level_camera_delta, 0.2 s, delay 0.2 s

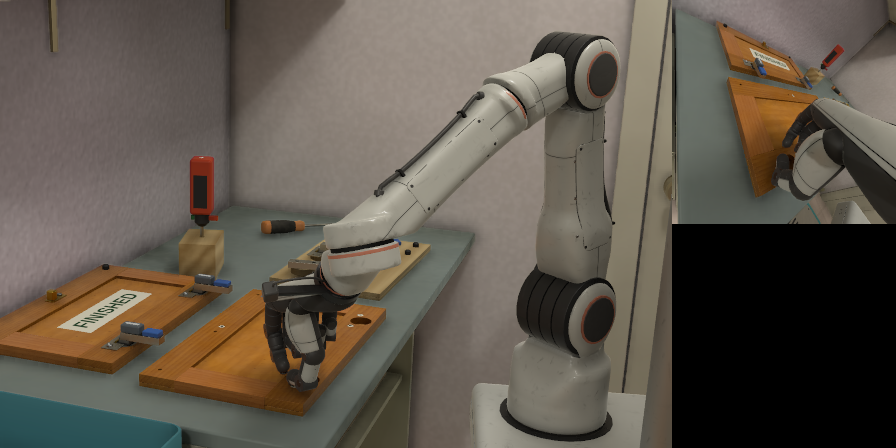R -47 571 1248, -5 99 9, -44 -10 89, 4, tips 24 48 154, 25 86 156, 9 61 102, -14 57 92, -30 56 82. Camera 1391, 1 26 96, 100 -3 0

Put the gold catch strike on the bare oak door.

R501470506500501500502t500498501i499501500m500500503r500500502l500500502
